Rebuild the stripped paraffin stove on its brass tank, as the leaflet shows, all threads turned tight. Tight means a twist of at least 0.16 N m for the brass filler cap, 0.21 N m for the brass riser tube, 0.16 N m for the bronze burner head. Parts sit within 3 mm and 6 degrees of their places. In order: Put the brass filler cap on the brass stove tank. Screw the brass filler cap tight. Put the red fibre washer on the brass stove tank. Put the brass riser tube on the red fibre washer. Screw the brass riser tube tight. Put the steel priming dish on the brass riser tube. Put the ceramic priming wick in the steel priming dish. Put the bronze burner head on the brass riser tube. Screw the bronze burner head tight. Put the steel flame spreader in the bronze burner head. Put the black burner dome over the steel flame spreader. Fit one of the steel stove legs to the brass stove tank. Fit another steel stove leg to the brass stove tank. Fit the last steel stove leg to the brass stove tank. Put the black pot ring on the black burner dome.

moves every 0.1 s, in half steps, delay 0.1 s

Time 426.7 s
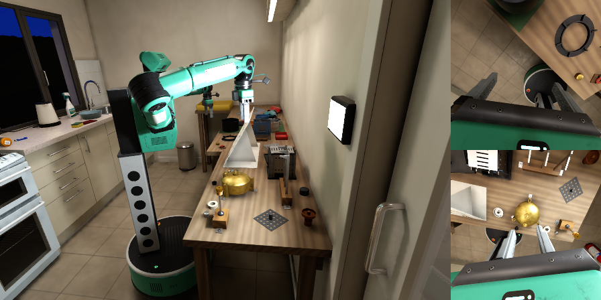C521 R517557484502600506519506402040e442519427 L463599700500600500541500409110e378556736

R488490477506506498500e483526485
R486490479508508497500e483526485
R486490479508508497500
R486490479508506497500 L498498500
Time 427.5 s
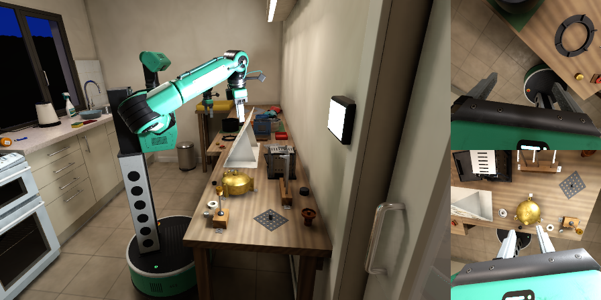C521 R512553476507598519511518402040e436535420 L463599700500600500541500409110e378556736

R489494491510502499500e501542490
R490494495510500497500e505544492
R494494500512498497500e518548495
R498496506512494499500e526550496
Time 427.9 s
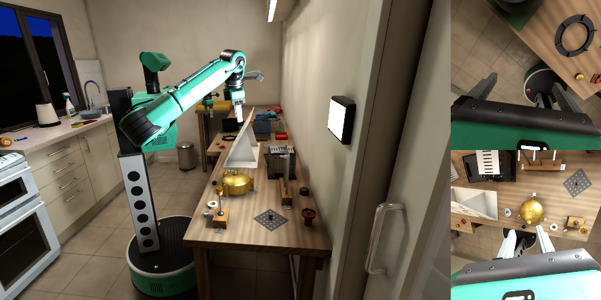C521 R511552475509596527511526404040e436545418 L463599700500600500541500409110e378556736

R505500518512488499500e538552499
R511502531514480497500e552554504
R518500549516472495500e567554513
R525498566518464495500e584550521
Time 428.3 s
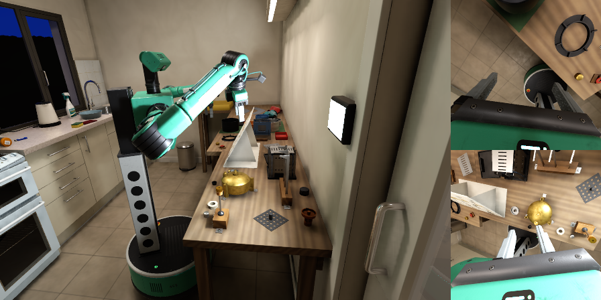C521 R513552480507593536522534409040e443553418 L463599700500600500541500409110e378556736

R529496584518458495500
R530492598515452491500
R525484610513448489500e611518553
R517474619509448489500e584466548 Le502500498
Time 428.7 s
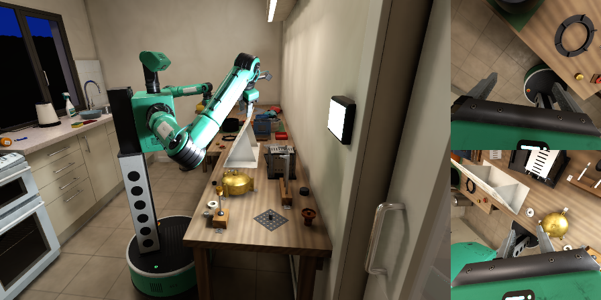C521 R520551501495587549556543429040e471565429 L463599700500600500541500409110e378556736

R506464624507446485500e587456555 L496498500500500500500e502500500
R498462625505446486500e594460569 L496498500e506496498
R494462621501448486500e588454577
R485460616497452484500e579444580
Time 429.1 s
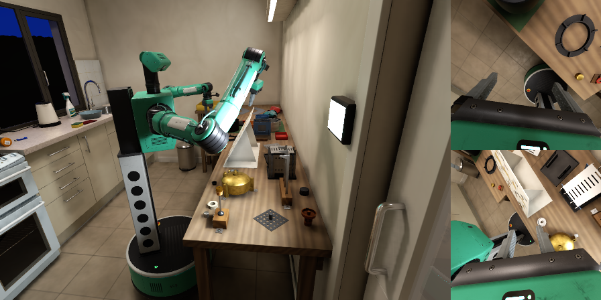C521 R521543528485587547583537458040e489555443 L463599700500600500541500409110e378556736

R475458610495454482500e564436577
R468460603493456483500e554430580
R464462597491460483500e542426577
R461466589489462485500e532422578
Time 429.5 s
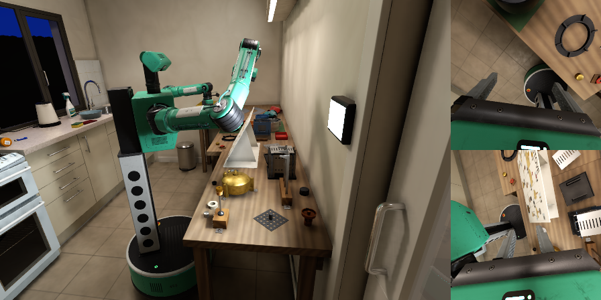C521 R515535551482592535596524486040e502540460 L463599700500600500541500409110e378556736

R460470581487466485500e522422574
R460474573487468485500e514426571
R459478565487472485500e505428566
R462482557487476485500e499432562
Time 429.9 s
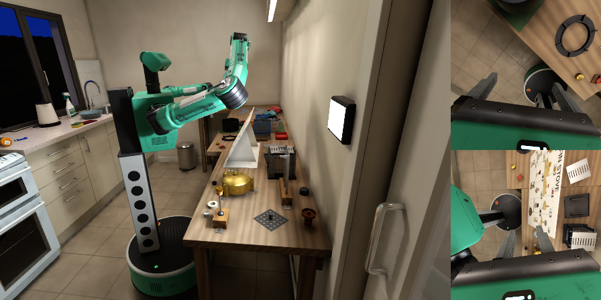C521 R507530567486597521599513509040e505523476 L463599700500600500541500409110e378556736

R466486551487478485500e492434557
R467488545487480487500e488440553
R469490537487484489500e486448547
R474492530489486491500e485454541
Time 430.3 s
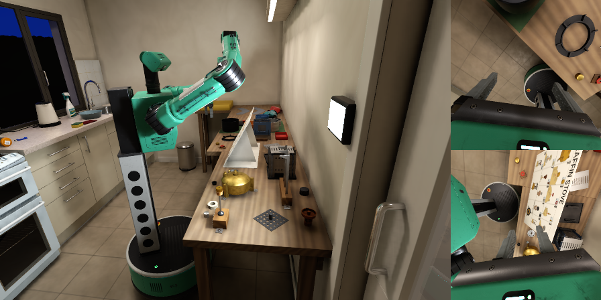C521 R500528578493599509597505522040e502510487 L463599700500600500541500409110e378556736

R478492524491488491500e487460535
R481494518491490491500e486468531
R485498513493494492500e488474525
R489498511496496496500e492480521
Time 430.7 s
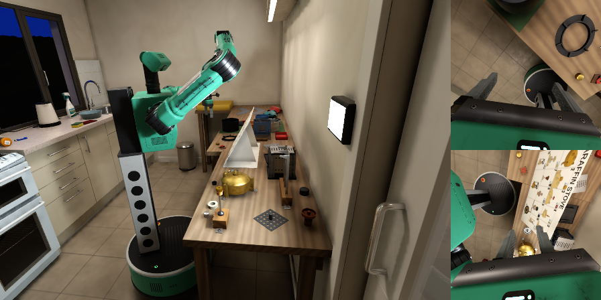C521 R496527583499600502596501529040e499502494 L463599700500600500541500409110e378556736

R490498505496496498500e495488514
R494498500
hold
hold
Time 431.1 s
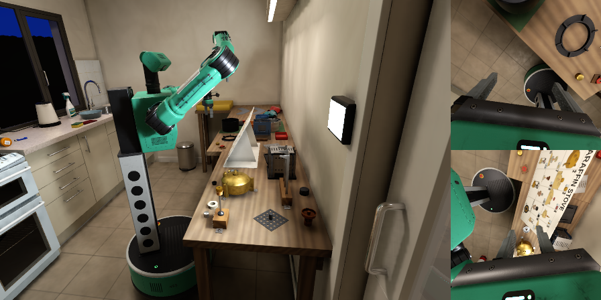C521 R495526584499600500595501531040e498500496 L463599700500600500541500409110e378556736

hold
hold
hold
R500498494
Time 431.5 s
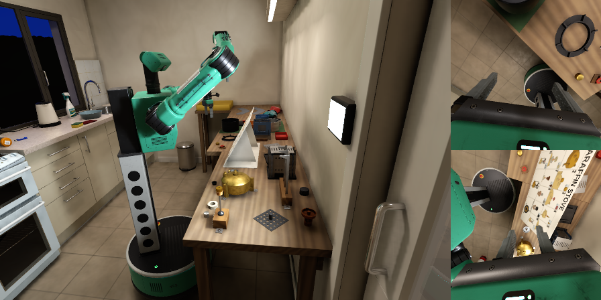C521 R495526584499600500595501531040e498500496 L463599700500600500541500409110e378556736

hold
hold
hold
R493522511
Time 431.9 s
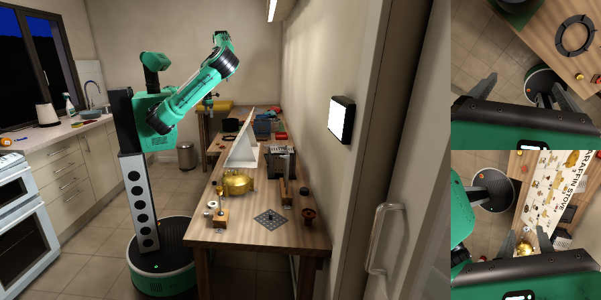C521 R495526584499600500595501531040e498500495 L463599700500600500541500409110e378556736

R490546527
R488574545e519516535
R483594560e524520548
R479606566e527526558
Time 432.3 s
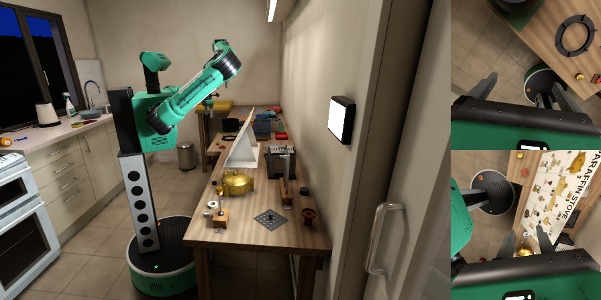C521 R493541593500600500595501531040e502503503 L463599700500600500541500409110e378556736

R479612568e527530566
R479614568e528534572
R479612570502498498500e524538578
R477612570e520542581
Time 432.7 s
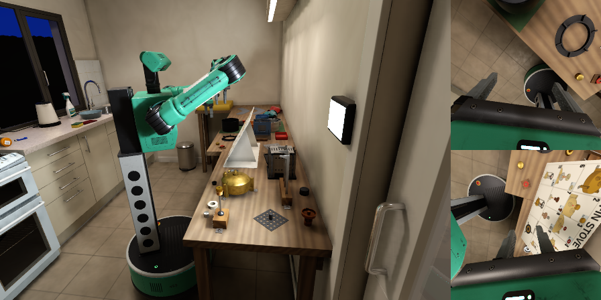C521 R489566609500600499595500531040e507510518 L463599700500600500541500409110e378556736

R477612570502500500500e517546585
R479612570e515550587
R479614570e509552588
R479614570e503558590
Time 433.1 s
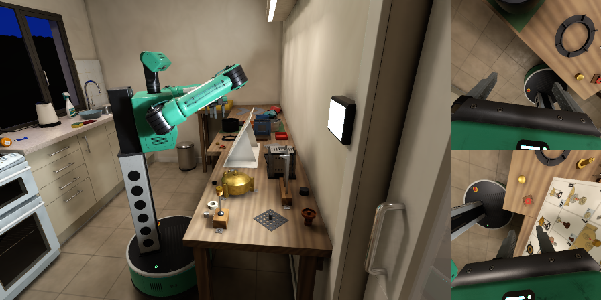C521 R484591625500600499595501531040e510520537 L463599700500600500541500409110e378556736

R481612570e499564588
R481610568e495566587
R483604566e488562581
R486586553
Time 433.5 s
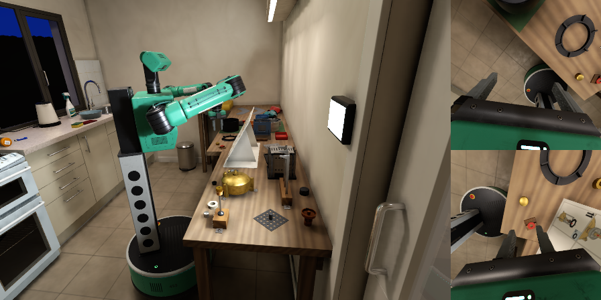C521 R480615640499600499595501531040e509534555 L463599700500600500541500409110e378556736

R489566539
R494542523
R497524510
R498510504
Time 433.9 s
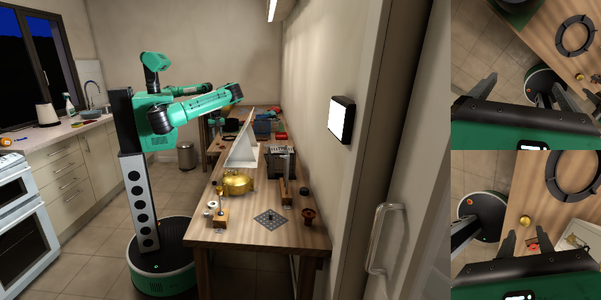C521 R479626646500600500595500531040e507541562 L463599700500600500541500409110e378556736

hold
hold
hold
hold
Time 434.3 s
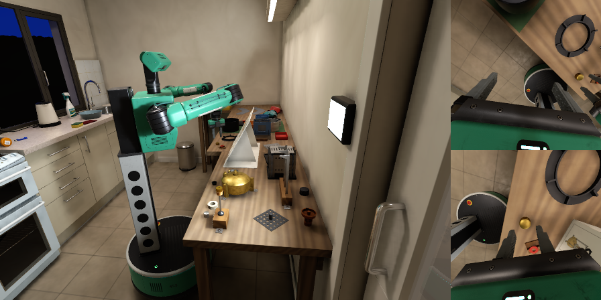C521 R479627646500600500595500531040e507541563 L463599700500600500541500409110e378556736

hold
R500496498
hold
hold
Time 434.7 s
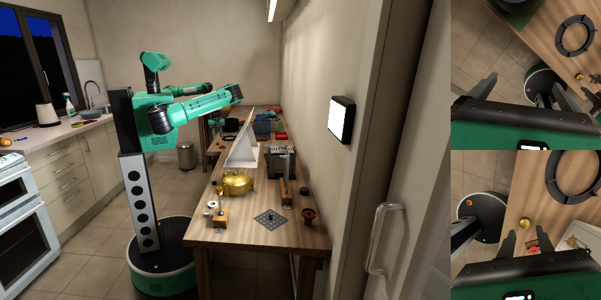C521 R479627646500600500595500531040e507541563 L463599700500600500541500409110e378556736

hold
R498520496
R496540496
R496550496e497526514
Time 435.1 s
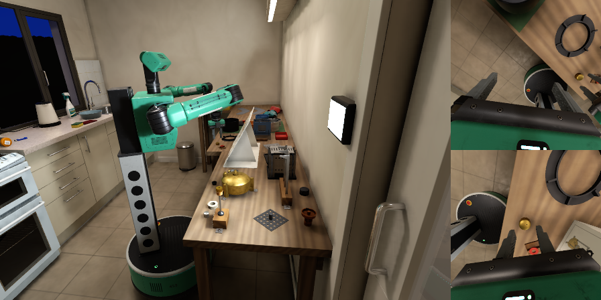C521 R479631646500600500595500531040e507544563 L463599700500600500541500409110e378556736

R496546498
R498534498
R498522498
hold
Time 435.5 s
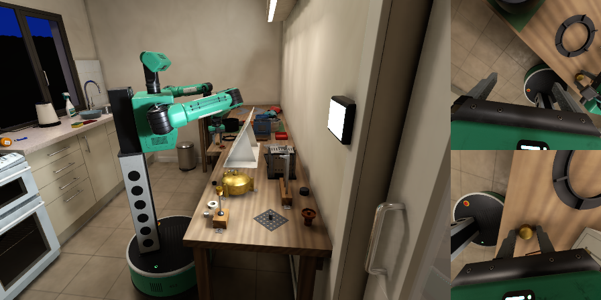C521 R478639646500600500595500531040e507548565 L463599700500600500541500409110e378556736

R500502496
hold
hold
R498498498500500500460
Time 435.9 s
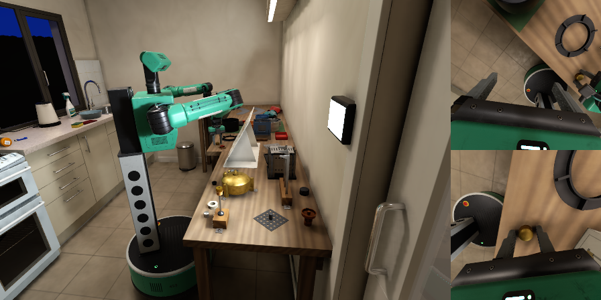C521 R478640646500600500595500531040e507548565 L463599700500600500541500409110e378556736

hold
hold
hold
R500494496
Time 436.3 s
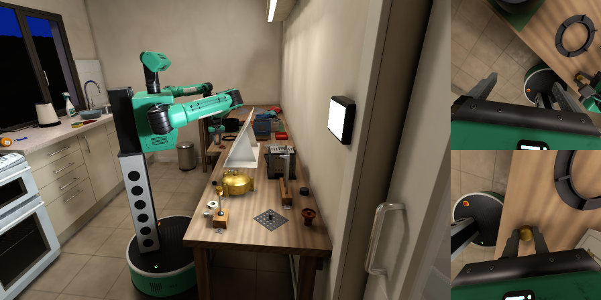C521 R478640646500600500595500531027e507548565 L463599700500600500541500409110e378556736

R501478492
R507460483
R515450461500496500500
R525446436500492500500e523460438
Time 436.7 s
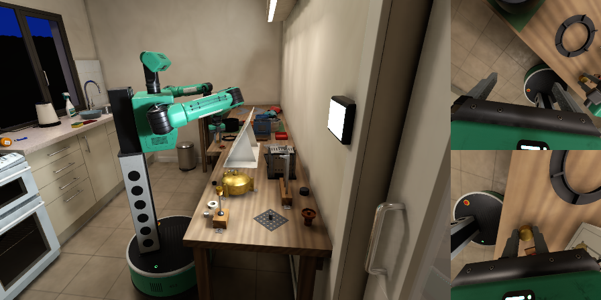C521 R480633642500600500595500532027e509544560 L463599700500600500541500409110e378556736

R537448411500486500500e529458413
R542452396500478500500e530466397
R541456388498472500500e527472386
R537458389498468500500e519474384
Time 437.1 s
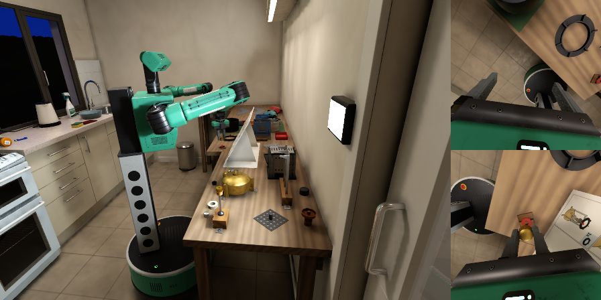C521 R489623621500600500589500546027e515535538 L463599700500600500541500409110e378556736

R533460389498464500500e513478383
R531460387498464500500e506482379
R529460385500464500500e498486374
R525462384500462500500e488488375
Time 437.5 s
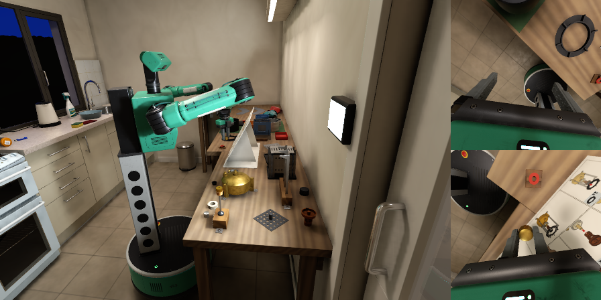C521 R496614598500600501574500567027e516531511 L463599700500600500541500409110e378556736

R521462384498462500500
R519460384498462500500
R515460384498462500500
R513462383498462498500e454502375
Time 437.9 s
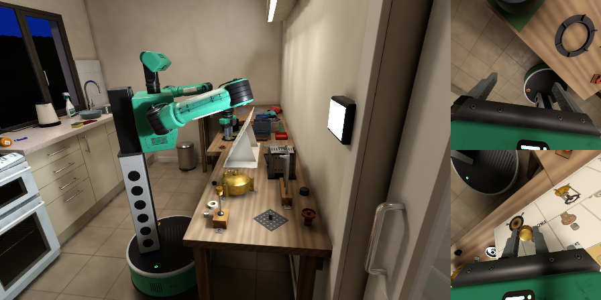C521 R500606573500600501552500586027e510531483 L463599700500600500541500409110e378556736

R509468381498462498500e444506376
R504472379498462500500e434516377
R502482377498462500500e426530377
R498490378498462500500e421544384
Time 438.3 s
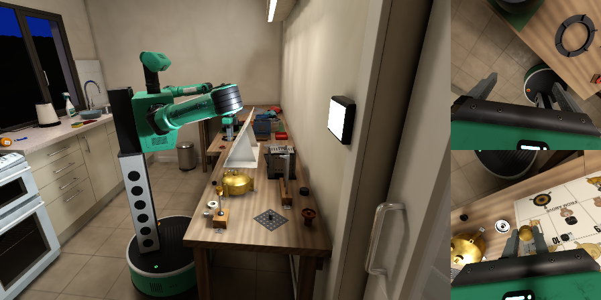C521 R502600548500600501526499597027e496534455 L463599700500600500541500409110e378556736

R494494376498462500500e409548389
R490498376498462500500e400554398
R486500377498462500500e390562404
R484500375498462500500
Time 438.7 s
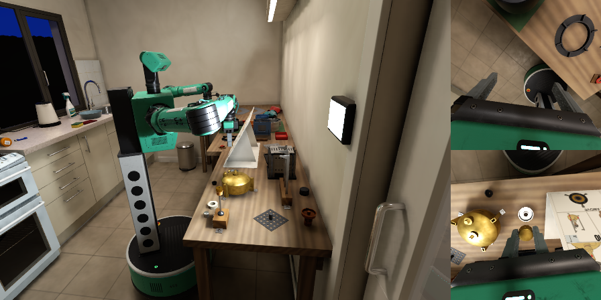C521 R500600522500600501497499600027e474546432 L463599700500600500541500409110e378556736

R480500375498466500500
R476502379498472500500
R478508393496482500500
R481516411496488500500
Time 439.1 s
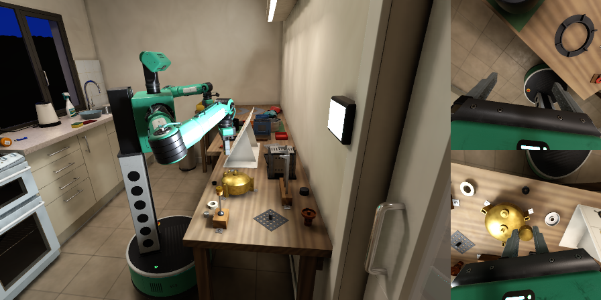C521 R495601497501600501477499597027e447562419 L463599700500600500541500409110e378556736

R485528441
R491536469e461526493
R497532486e484516499
R498522496
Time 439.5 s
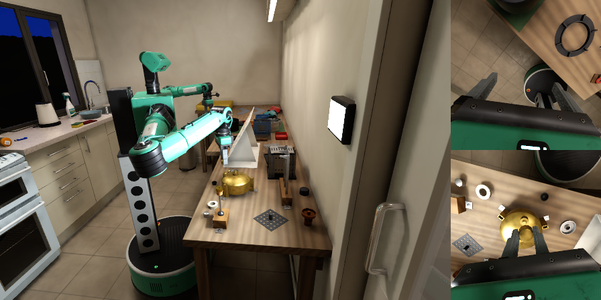C521 R494608489500600500474500597027e437569417 L463599700500600500541500409110e378556736

R498512498500500500500
hold
R498498500
hold
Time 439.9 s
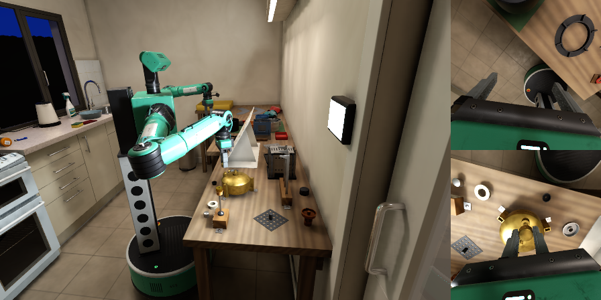C521 R494609488500600500474500597027e436569417 L463599700500600500541500409110e378556736

hold
hold
R498498500
R498498502
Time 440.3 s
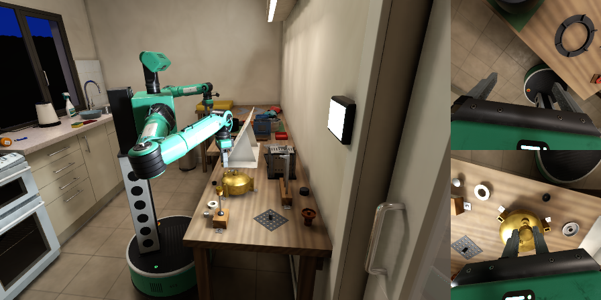C521 R494609489500600500474500597027e436569417 L463599700500600500541500409110e378556736

hold
hold
hold
R498512498
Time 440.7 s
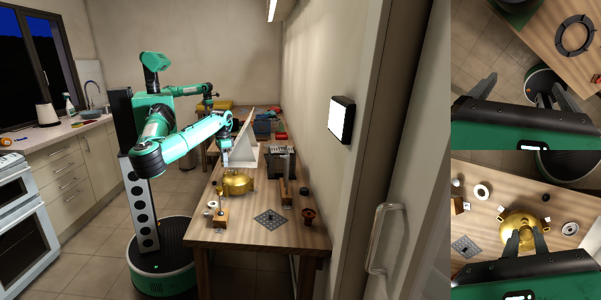C521 R494609489500600500474500597027e436569417 L463599700500600500541500409110e378556736

R500522496
R500524496
R500520496
R500516498
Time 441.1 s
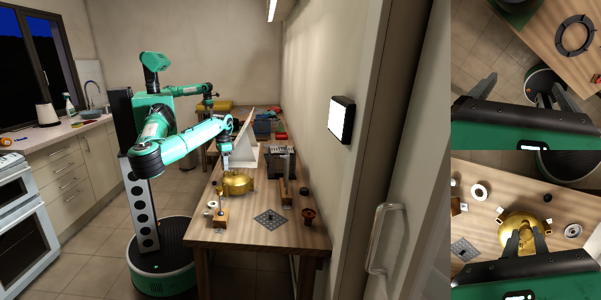C521 R494614488500600500474500597027e435569417 L463599700500600500541500409110e378556736

R500514500
R498512500
R498508498500504500500
R498504500500530500500
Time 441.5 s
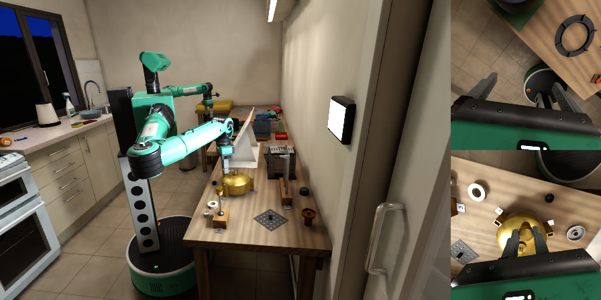C521 R494617488500600500475500597027e435569417 L463599700500600500541500409110e378556736

R498502500500562500500
R498500500500586500500e502502500
R498500500500600500500
R498500500500606500500
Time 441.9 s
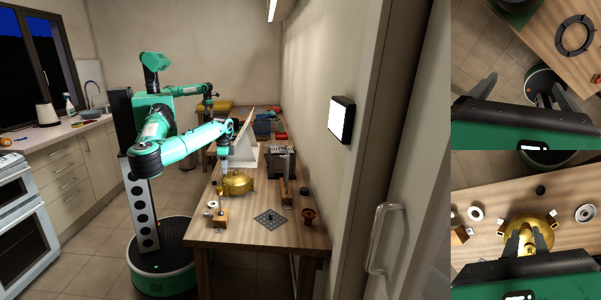C521 R494617488499600500533500594027e435569417 L463599700500600500541500409110e378556736

R498500500500606500500e504502502
R498500500498606500500
R498500500500606500500
R498500500500608500500
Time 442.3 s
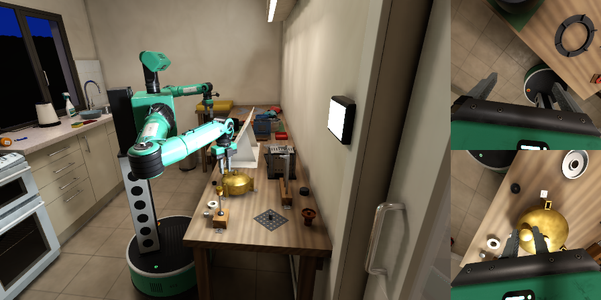C521 R494617488499600500590501543027e435568417 L463599700500600500541500409110e378555736

R498500500498608500500e508500501
R498500500500606500500
R498500500500606500500
R498500500500606500500e500500500
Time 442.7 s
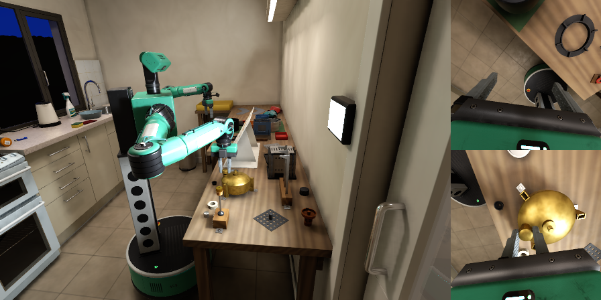C521 R494617488499600500594501465027e436568417 L463599700500600500541500409110e378556736

R498500500500606500500
R498500500500606500500
R498500500500606500500e500504500
R498500500500608500500
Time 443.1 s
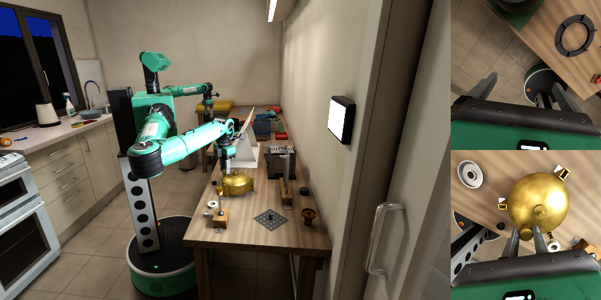C521 R494617488498600501541501409027e435569417 L463599700500600500541500409110e378556736

R496500500500608500500
R496500500500606500500e500502502
R496500500500606500500
R496500500500606500500
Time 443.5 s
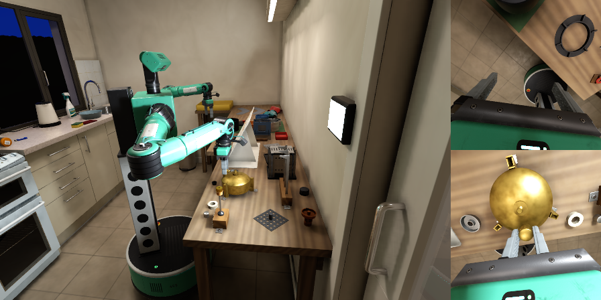C521 R494617488499600501463501407027e434569417 L463599700500600500541500409110e378556736

R496500500500606500500e502500502
R498500500500606500500
R498500500500608500500
R498500500500608500500e502504502
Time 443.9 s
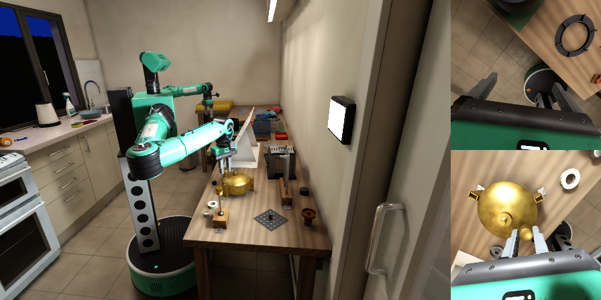C521 R494617488500600501407500462027e434569417 L463599700500600500541500409110e378556736

R498500500500604500500
R498500500500592500500
R498500500500576500500
R498500500500546500500
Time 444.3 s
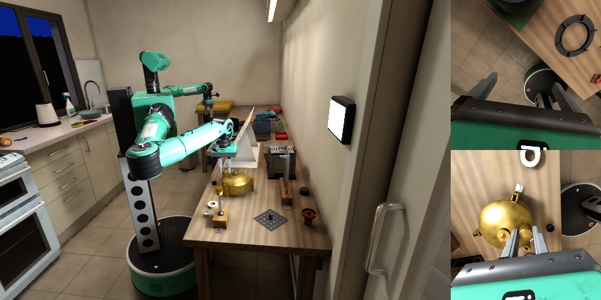C521 R494617488500600501404500529027e434569417 L463599700500600500541500409110e378556736

hold
hold
hold
R498500500500500500510
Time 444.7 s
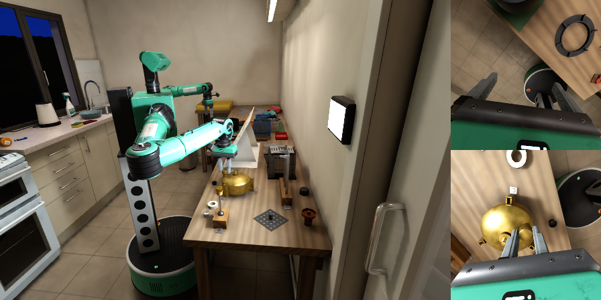C521 R494617488500600501407500536027e434569417 L463599700500600500541500409110e378556736

R498500500500500500509
hold
R498498500
R498498500500482500500
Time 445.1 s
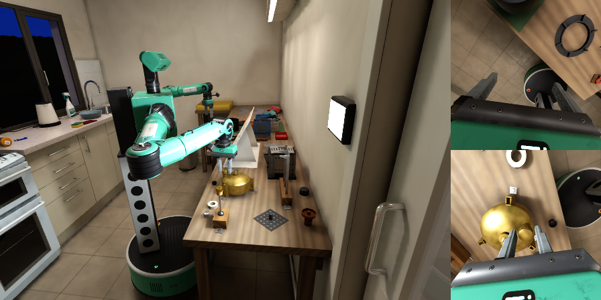C521 R494618488500600501407500536036e434569417 L463599700500600500541500409110e378556736

R498498500500454500500e502504500
R498498500500428500500
R498498500500408500500
R498498498500398500500e502500502
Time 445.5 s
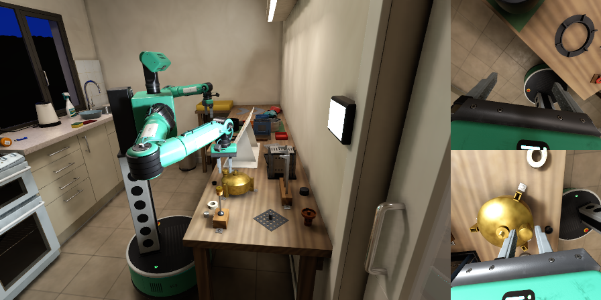C521 R494618488500600501400500497036e434569417 L463599700500600500541500409110e378556736

R498498498498396500500
R500498500500396500500
R498500500500396500500e502502500
R498498500500396500500
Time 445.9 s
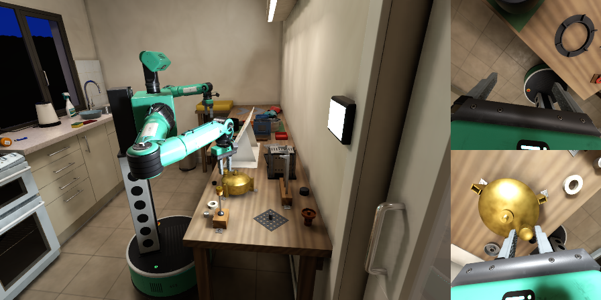C521 R494618488499600501438500421036e434569417 L463599700500600500541500409110e378555736

R498498500500396500500
R498498498500394500500e504498502
R498498498500394500500
R498498500500396500500
